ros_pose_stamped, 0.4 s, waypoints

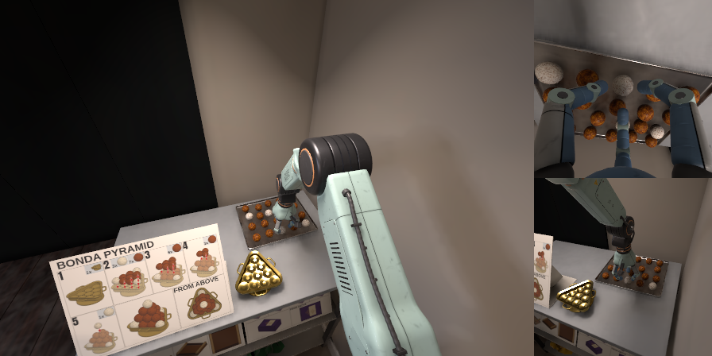R 542 -158 58, 12 -3 -99, 46 89 3, 47, tips 0 -32 146, 27 15 146, -27 16 146. Base. Camera 49 170 739, 72 -37 -59, -46 -89 0
pose: {position: {x: 0.5420, y: -0.1577, z: 0.0580}, orientation: {x: 0.236, y: 0.970, z: -0.002, w: 0.061}}
gripper: {position: 0.0466}
thumb: {thumb_x: 0.0000, thumb_y: -0.0319, thumb_z: 0.1465}
index: {index_x: 0.0268, index_y: 0.0153, index_z: 0.1461}
middle: {middle_x: -0.0270, middle_y: 0.0155, middle_z: 0.1461}
base: {forward: 0.0000, left: 0.0000, turn_left: 0.000}

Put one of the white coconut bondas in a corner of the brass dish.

pose: {position: {x: 0.5437, y: -0.1589, z: 0.0319}, orientation: {x: 0.236, y: 0.970, z: -0.002, w: 0.061}}
gripper: {position: 0.0474}
thumb: {thumb_x: 0.0000, thumb_y: -0.0318, thumb_z: 0.1465}
index: {index_x: 0.0275, index_y: 0.0156, index_z: 0.1462}
middle: {middle_x: -0.0275, middle_y: 0.0160, middle_z: 0.1462}
base: {forward: -0.0002, left: 0.0001, turn_left: 0.000}
